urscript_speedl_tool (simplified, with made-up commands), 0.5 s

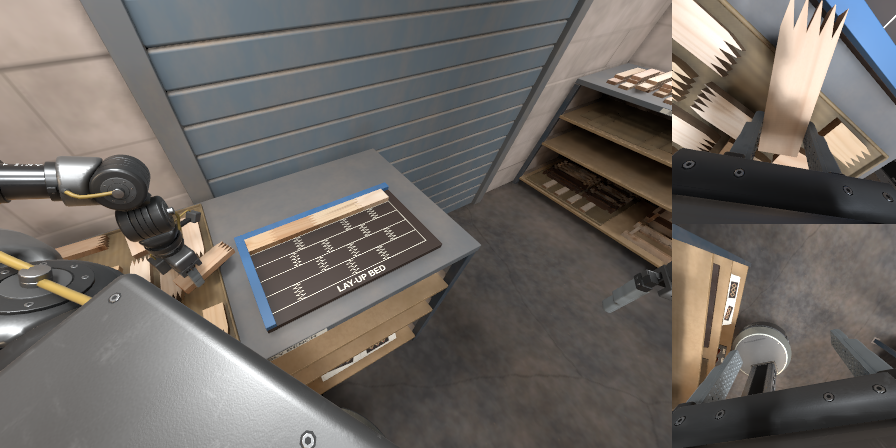R 509 416 162, 0 100 0, 88 0 -48, 110. L -358 576 338, 0 100 0, 83 0 -56, 47. Base. Head 29 49. Camera 647, 0 75 66, 100 0 0

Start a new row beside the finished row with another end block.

right: speedl(in_tool([0.000, 0.000, 0.000, 0.00, 0.00, 0.00]), a=5)
right: rq_move(0)
left: speedl(in_tool([0.213, 0.119, 0.001, 0.00, 0.00, 0.62]), a=5)
left: rq_move(179)
set_base([0.000, 0.000, 0.000])
set_head([0.00, 0.00])
